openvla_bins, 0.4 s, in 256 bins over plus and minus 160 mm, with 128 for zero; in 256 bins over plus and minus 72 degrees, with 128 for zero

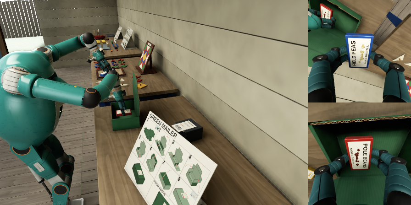R -193 55 1402, 20 87 44, -19 -41 89, 49, tips 0 -33 145, 12 33 146, -12 33 146. L -312 -207 1484, 39 80 47, -57 -19 80, 49, tips 0 32 145, 12 -35 146, -12 -34 147. Base. Camera 1500, -3 -91 -42

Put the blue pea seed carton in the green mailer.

132 163 145 128 128 128 70 128 128 128 128 128 128 128 128 128 128 128 128 128 128 128 70 128 128 128 128 128 128 128 128 128 128 128 128
